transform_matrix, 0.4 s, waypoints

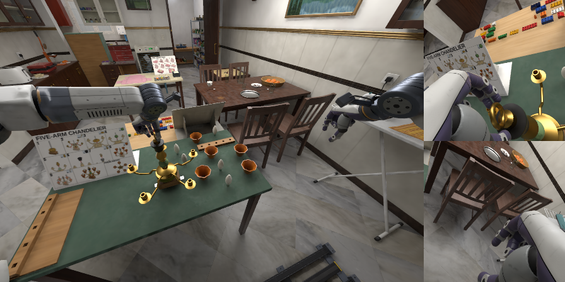R 541 -419 1178, 9 -2 -100, 98 -17 9, 26, tips 15 18 124, 15 76 125, 7 43 74, -10 40 66, -21 39 59. L 607 242 1113, 1 -1 -100, -63 -78 0, 41, tips 15 -19 124, 24 -75 125, 6 -75 126, -10 -40 66, -21 -40 59. Base. Head 0 40. Camera 135 -1 1478, 77 0 -64, 0 -100 0
right matrix: 0.168 0.982 0.089 0.541 0.986 -0.168 -0.017 -0.419 -0.001 0.091 -0.996 1.178; gripper: 0.026; thumb: 0.015 0.018 0.124; index: 0.015 0.076 0.125; middle: 0.007 0.043 0.074; ring: -0.010 0.040 0.066; little: -0.021 0.039 0.059
left matrix: 0.779 -0.627 0.011 0.607 -0.627 -0.779 -0.010 0.242 0.015 0.001 -1.000 1.113; gripper: 0.041; thumb: 0.015 -0.019 0.124; index: 0.024 -0.075 0.125; middle: 0.006 -0.075 0.126; ring: -0.010 -0.040 0.066; little: -0.021 -0.040 0.059
base: 0.000 0.000 0.000
head: -0.002 0.693

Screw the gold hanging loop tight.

right matrix: 0.168 0.982 0.090 0.541 0.986 -0.167 -0.016 -0.418 -0.001 0.091 -0.996 1.178; gripper: 0.027; index: 0.015 0.076 0.126; ring: -0.010 0.041 0.066; little: -0.022 0.039 0.060
left matrix: 0.994 0.105 0.003 0.604 0.105 -0.994 -0.008 0.239 0.002 0.008 -1.000 1.120
